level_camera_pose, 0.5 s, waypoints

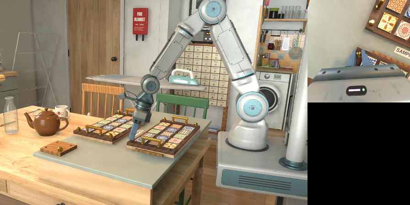R -73 394 1058, -29 96 -1, -5 0 100, 17. Base. Camera 556, 1 23 97, 100 -4 0
R482598515471596499495500600017 B500500500

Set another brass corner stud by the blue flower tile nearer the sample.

R482600515471596499495500600007
